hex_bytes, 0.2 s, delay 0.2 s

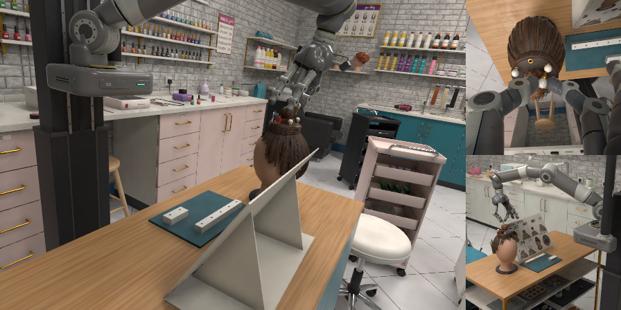R 215 89 885, -15 98 14, -70 0 -72, 9, tips 0 -18 175, 30 95 177, 0 14 177, -30 98 175. Base. Camera 454, 3 30 95, 99 -11 0

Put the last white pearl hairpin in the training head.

8047D18357F88077D8FFF800800800800800800800800800800800800800800800
